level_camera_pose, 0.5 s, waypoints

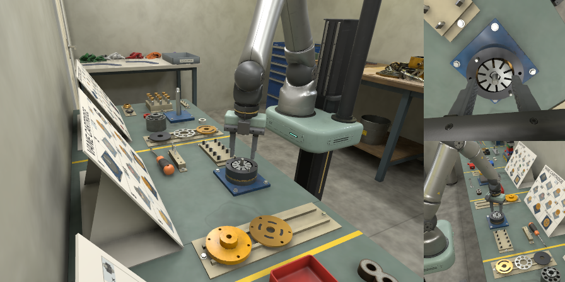R 98 357 690, -1 100 0, 98 0 -21, 49. Base. Camera 447, 1 42 91, 100 -2 0
R525589422499600500598500479049 B500500500

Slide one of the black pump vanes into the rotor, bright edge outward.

R513590461500600500569500428014
